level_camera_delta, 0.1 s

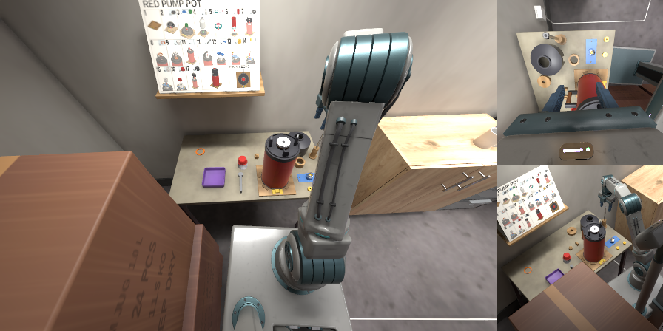R 302 456 558, 0 100 0, 11 0 -99, 60. Base. Head 2 54. Camera 1512, 0 81 58, 100 0 0

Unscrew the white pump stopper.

R460481470500548500508
